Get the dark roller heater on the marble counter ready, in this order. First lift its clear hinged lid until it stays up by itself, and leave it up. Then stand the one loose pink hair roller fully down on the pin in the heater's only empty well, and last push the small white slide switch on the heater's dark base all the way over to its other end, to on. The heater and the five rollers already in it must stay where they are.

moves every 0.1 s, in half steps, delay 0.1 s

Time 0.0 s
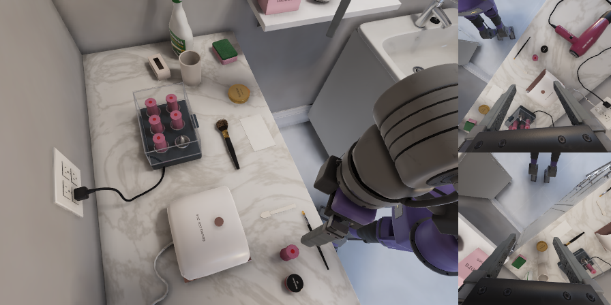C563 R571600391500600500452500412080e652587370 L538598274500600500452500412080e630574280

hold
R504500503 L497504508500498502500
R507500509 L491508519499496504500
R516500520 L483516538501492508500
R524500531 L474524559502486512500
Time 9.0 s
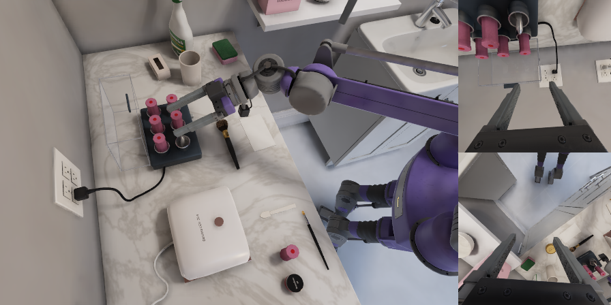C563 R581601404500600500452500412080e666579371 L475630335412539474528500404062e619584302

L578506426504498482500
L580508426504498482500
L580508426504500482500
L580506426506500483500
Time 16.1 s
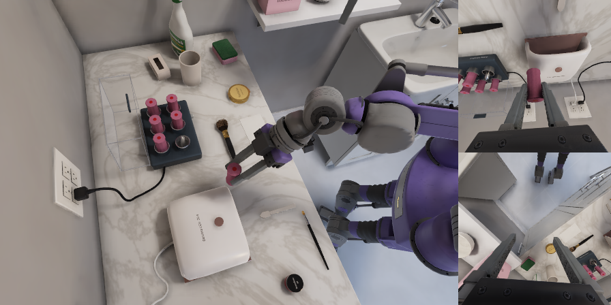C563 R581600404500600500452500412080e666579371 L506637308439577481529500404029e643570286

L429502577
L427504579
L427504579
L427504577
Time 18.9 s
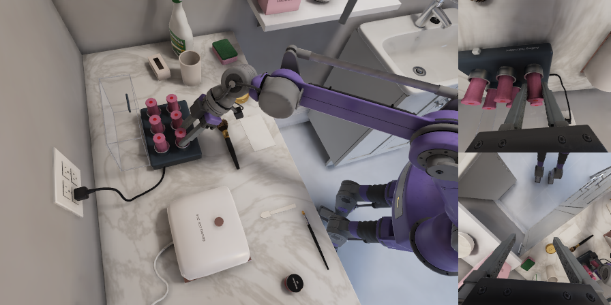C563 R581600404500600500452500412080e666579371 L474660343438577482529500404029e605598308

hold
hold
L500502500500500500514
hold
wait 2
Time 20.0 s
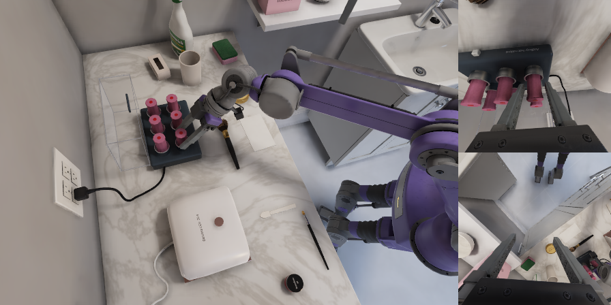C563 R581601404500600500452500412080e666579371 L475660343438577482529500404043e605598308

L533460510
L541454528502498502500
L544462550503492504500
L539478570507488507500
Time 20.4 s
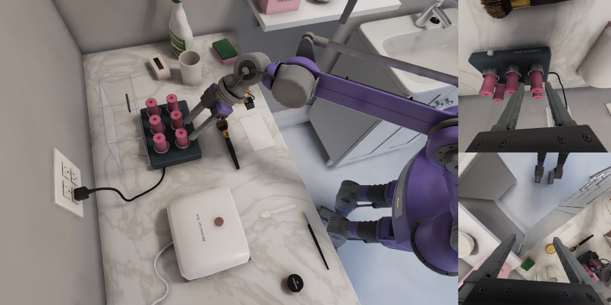C563 R582600404500600500452500412080e666579371 L482652348438576482530501405043e610593307

L529494585509486511500
L521504583511486511500
L519506571509488509500
L513506554507492507500
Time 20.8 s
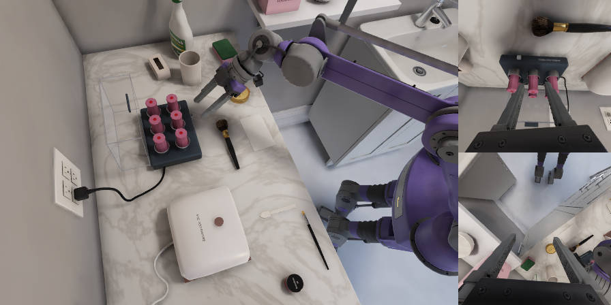C563 R581601404500600500452500412080e666579371 L488651364434573480539510408043e612595314

L509504538505494505500
L505502521
L503502510
L499502504
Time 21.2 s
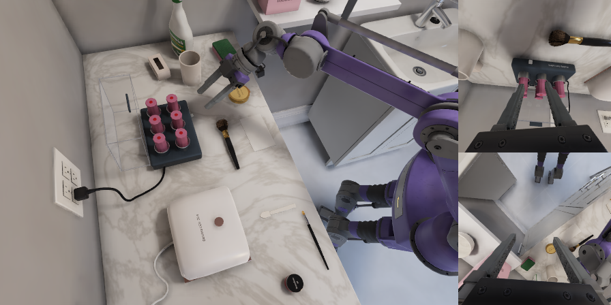C563 R582600404500600500452500412080e666579371 L490651371433572480542514410043e612598318

L500500502
hold
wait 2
L496508503502498502537
L493520509
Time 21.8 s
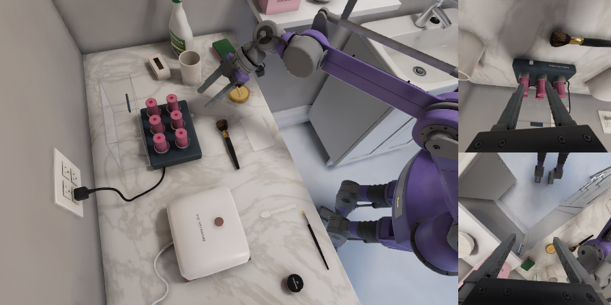C563 R582600404500600500452500412080e666579371 L490651372433572480542514410043e612598318

L485536520504496503500
L478550529505494505500
L474560533505492505500
L472560531505494505500
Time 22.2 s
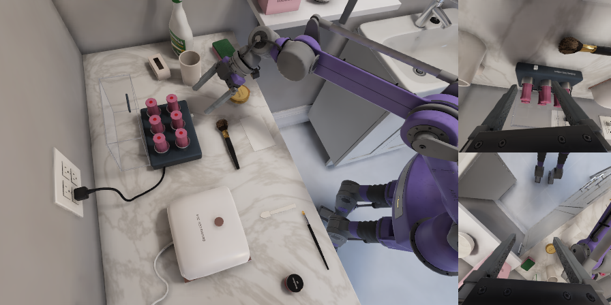C563 R582600404500600500452500412080e666579371 L488657375432571480544517412075e609604322

L471552518503496504500
L473540507
L474530499
L478524497
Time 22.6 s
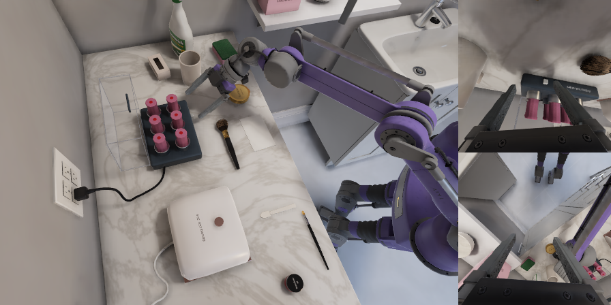C563 R581600404500600500452500412080e666579371 L481670380431569479547521414080e603616326

L484516500
L492506503
L497502504
L500500502
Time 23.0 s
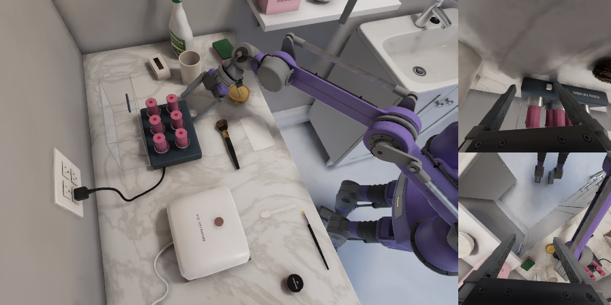C563 R581601404500600500452500412080e666579371 L477673380431569479547521414080e601622327

hold
hold
L500500500500500500473
hold
hold
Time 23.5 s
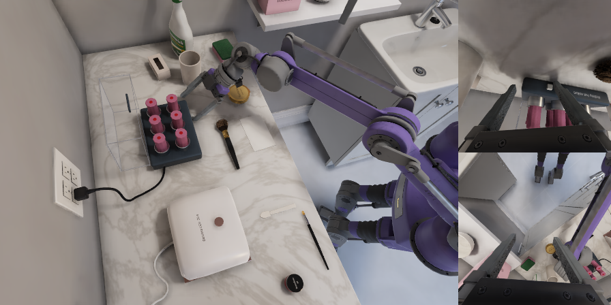C563 R582600404500600500452500412080e666579371 L477673380431569479547521414080e601623328

hold
hold
hold
hold
hold
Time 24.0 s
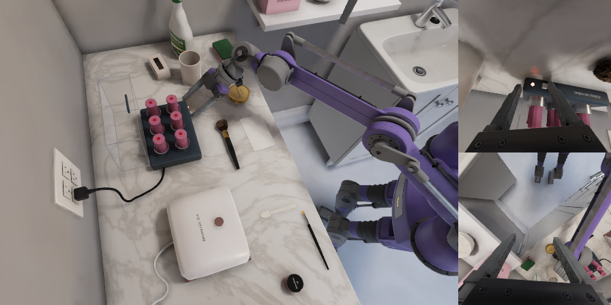C563 R582601404500600500452500412080e666579371 L477673381431569479547520414057e601623328

L498502498502498500512
hold
hold
hold
L504494503
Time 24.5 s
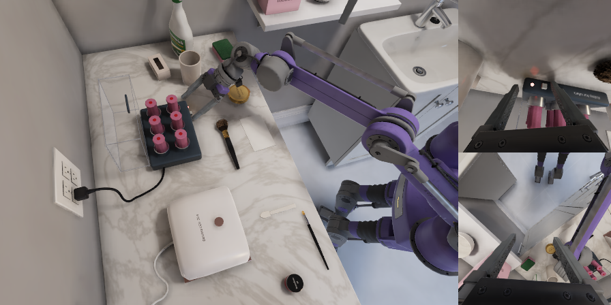C563 R582601404500600500452500412080e666579371 L477673380431569479547521414069e601623328

L513488506
L528474506
L546456506
L560442506
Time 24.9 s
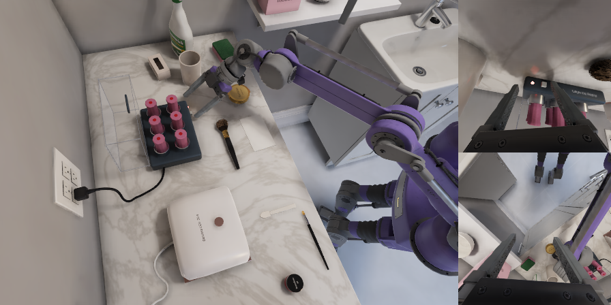C563 R581601404500600500452500412080e666579371 L480670381431569479547521415069e603619327

L568434505
L564436502
L554448501
L538464499
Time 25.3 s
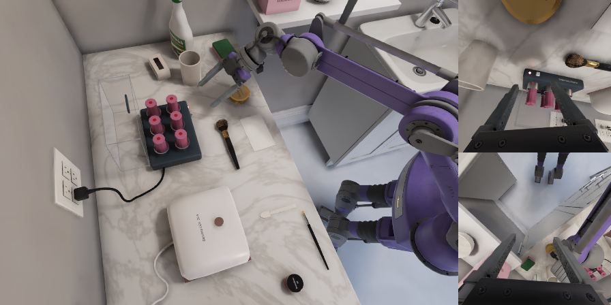C563 R582600404500600500452500412080e666579371 L494657382431569479547521414069e612603324

L522480501
L510490501
hold
hold
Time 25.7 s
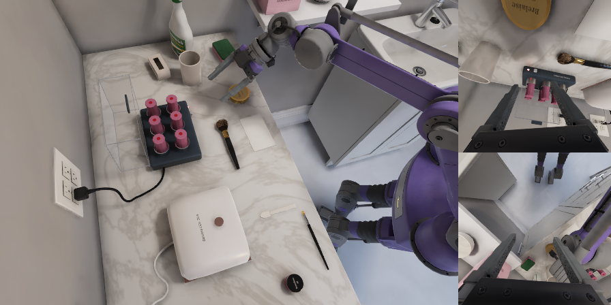C563 R582600404500600500452500412080e666579371 L499652382431569479547521415069e616598322

hold
hold
hold
hold
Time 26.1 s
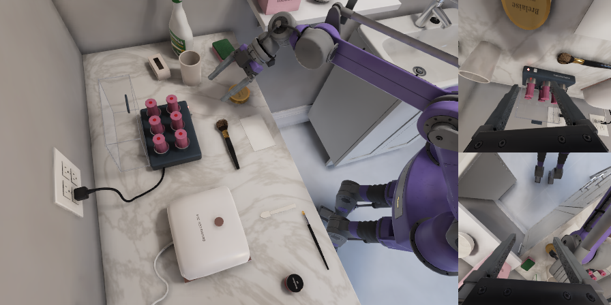C563 R582600404500600500452500412080e666579371 L499652382431569479547521415069e616598322

hold
hold
hold
hold
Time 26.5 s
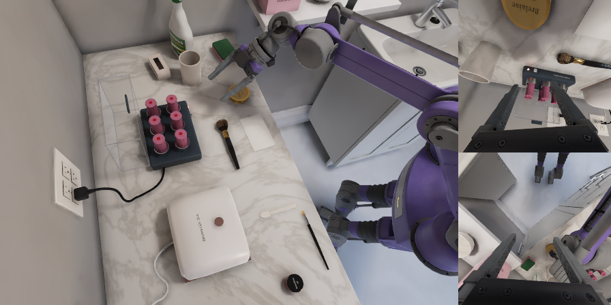C563 R582600404500600500452500412080e666579371 L499652382431569479547521415069e616598322

done
